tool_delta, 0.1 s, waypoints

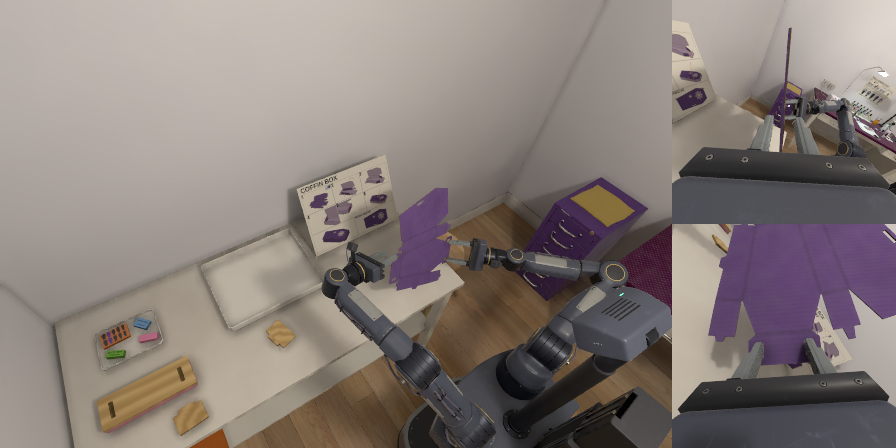R 464 1166 874, -97 8 21, 4 -87 49, 61. L 196 1009 732, 77 21 60, 63 -37 -68, 30. Base. Camera 1319, 2 76 65, 100 -3 0

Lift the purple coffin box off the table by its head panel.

R500500500500500500491 L503506521 B500500500
